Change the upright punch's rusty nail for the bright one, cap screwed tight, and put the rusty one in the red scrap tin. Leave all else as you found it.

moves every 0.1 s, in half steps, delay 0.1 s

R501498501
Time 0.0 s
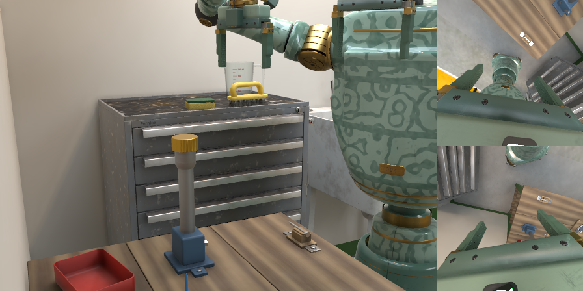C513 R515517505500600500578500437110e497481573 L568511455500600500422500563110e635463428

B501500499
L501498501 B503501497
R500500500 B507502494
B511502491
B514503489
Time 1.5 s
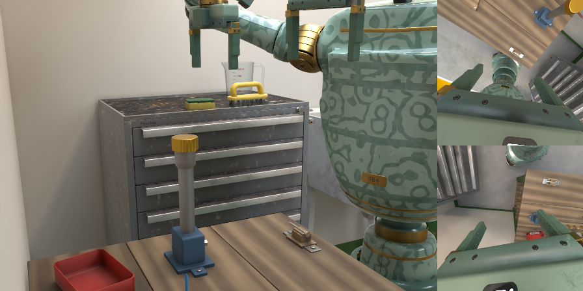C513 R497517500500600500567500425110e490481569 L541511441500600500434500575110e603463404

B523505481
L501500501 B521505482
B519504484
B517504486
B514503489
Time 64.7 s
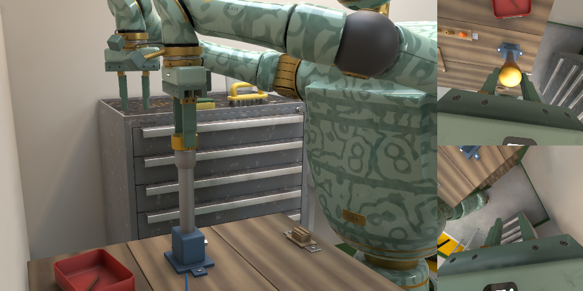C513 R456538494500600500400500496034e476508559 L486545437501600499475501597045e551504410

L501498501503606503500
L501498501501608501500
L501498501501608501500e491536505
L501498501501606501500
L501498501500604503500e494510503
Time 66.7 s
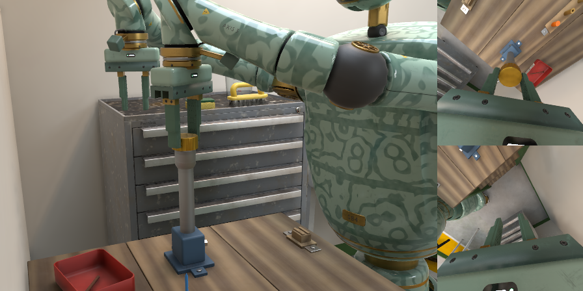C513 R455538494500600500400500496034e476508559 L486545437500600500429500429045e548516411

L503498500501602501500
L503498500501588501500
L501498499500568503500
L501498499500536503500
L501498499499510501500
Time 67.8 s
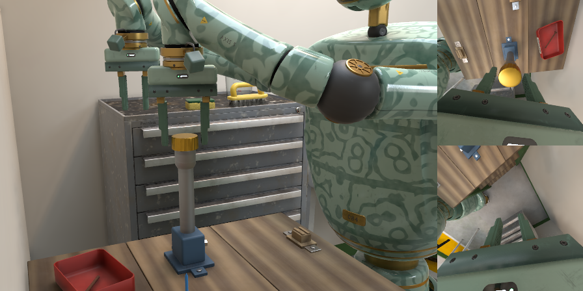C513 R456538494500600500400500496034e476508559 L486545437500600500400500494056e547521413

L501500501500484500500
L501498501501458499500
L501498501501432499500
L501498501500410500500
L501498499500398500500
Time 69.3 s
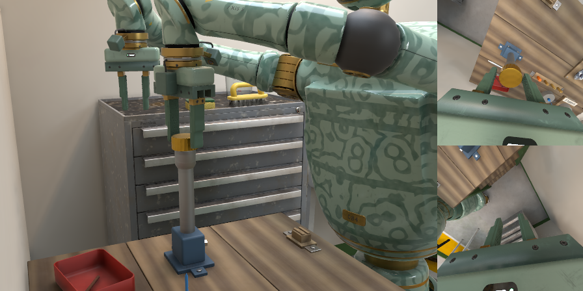C513 R455538494500600500400500496034e476508559 L486545438500600500573500431056e552503410

L501498501501396499500
L501498501499394499500e501488507
L501498501499392499500e498498504
L501500501501392499500e501500499
L503500500501396499500e501498499
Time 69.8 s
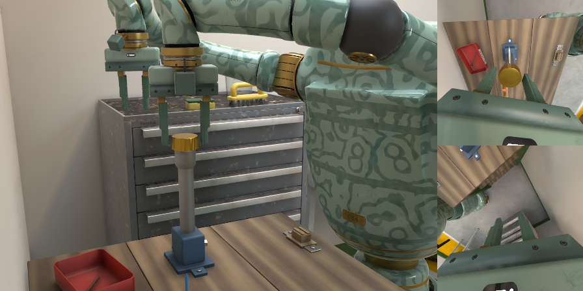C513 R455538494500600500400500496034e476508559 L486545437500600500597500526056e553498411

L501498499501394499500e500498500
L500498500501394499500e500500500
L501498501500394497500e501502501
L503500500500394497500e500502500
L503498500500394500500e500500497
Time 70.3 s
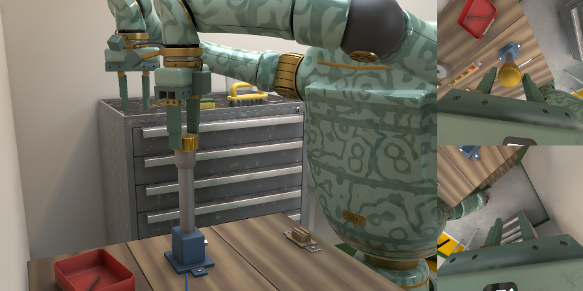C513 R455538494500600500400500496034e476508559 L486545437500600500520500598056e553498411

L501498501500392500500e500498500
L501498501501394499500e500500500
L500500500501394499500e499500501
L501500499500394497500e499502501
L503498500500394497500e500504500
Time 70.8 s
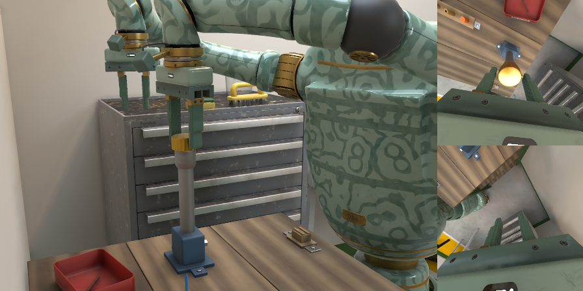C513 R455538494500600500400500496034e476508559 L486545437500600500434500575056e553498411

L501498501500394500500
L500498500500392500500
L501498501500402500500
L501498501500422500500
L501500501501448499500
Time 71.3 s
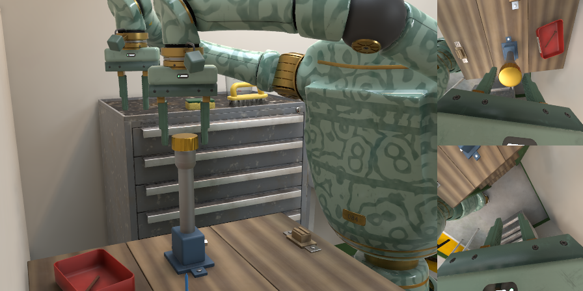C513 R456538494500600500400500496034e476508559 L486545437500600500402500479056e554493413

L501500501500478500500
L501498501500494500500
hold
L501500499500502500460
L501500499500502500460
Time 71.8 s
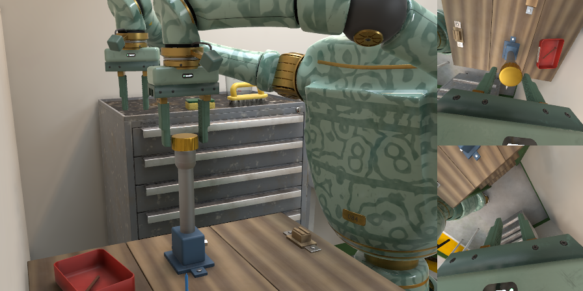C513 R456538494500600500400500496034e476508559 L486545437500600500407500462056e554493413

L501498501500500500460
L501498501500500500490
L501498501500514500490
L501498501500540500490
L501498501500568500500
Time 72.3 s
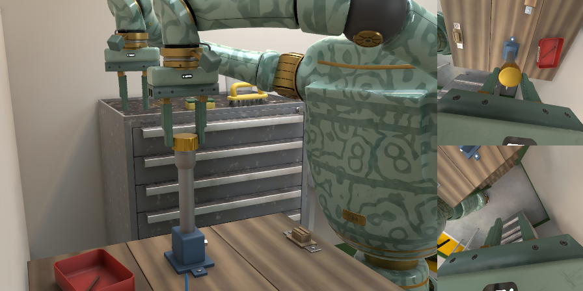C513 R455538494500600500400500496034e476508559 L486545437500600500404500471045e554494413

L501498501500592503500
L501498501500602503500
L501498501500606503500
L501498501501606501500
L501498501501606501500
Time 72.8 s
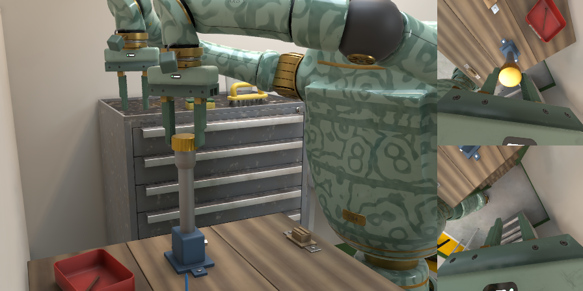C513 R455538494500600500400500496034e476508559 L486545437500600500418501557045e552501410

L501498501501606504500
L500498500503606503500
L500498500501606501500
L501498501501606501500
L501498501501608501500
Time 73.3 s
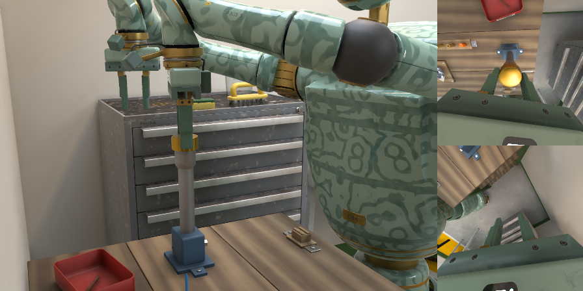C513 R455538494500600500400500496034e476508559 L486545437500600499505500600045e550509410

L501498501501606501500
L501498501503606503500
L501498501501606501500e499518501
L501498501500606503500e496504501
L501498501500606503500e496502501
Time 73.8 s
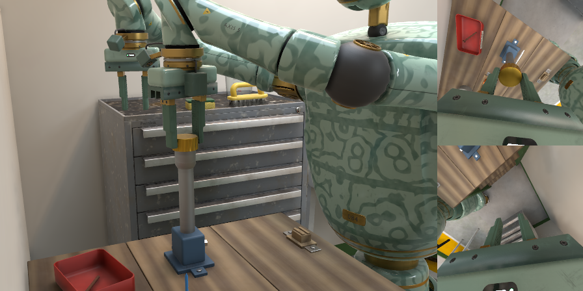C513 R455538494500600500400500496034e476508559 L486546437500600500582500557045e549514410

L501498501500606503500e500502500
L501498501500608503500e501500499
L501498501500606503500e501502499
L501498501500606503500e503502497
L501498501501608504500e502502496
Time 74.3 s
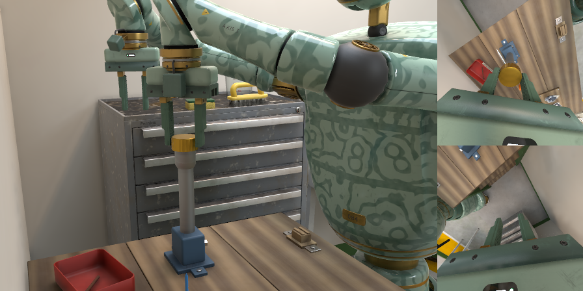C513 R455538494500600500400500496034e476508559 L486546437501600500592499460045e549514411

L501498501501606504500e504502493
L501498501501608504500e499502496
L501498501503608503500e502504496
L501498501501606501500e504500496
L503498500501606501500e499500499
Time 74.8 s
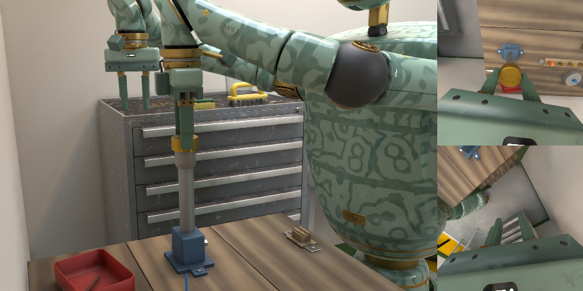C513 R455538494500600500400500496034e476508559 L486546437500600499503499400045e549514411

L503498500501606501500e500504497
L503498500501606501500e499502499
L503498500501608501500
L503498500501608501500
L503500500501602501500
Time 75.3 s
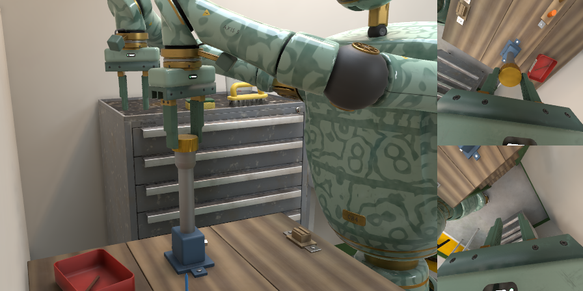C513 R455538494500600500400500496034e476508559 L486546437500600500418500443045e548517411

L503500500500582500500
L501500501500558500500
L501500501500526500500
L501500501500508500500
hold
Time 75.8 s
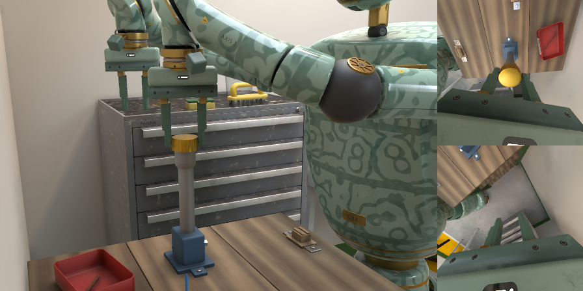C513 R455538494500600500400500496034e476508559 L486546437500600500400500492045e547520413

hold
L501500501500502500517
hold
hold
hold
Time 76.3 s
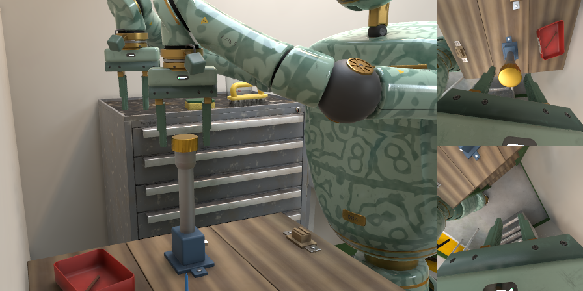C513 R455538494500600500400500496034e476508559 L486546437500600500400500493062e547520413

L501492501
L501482501
L504466499
L509446495500498500500
L524440485500490500500
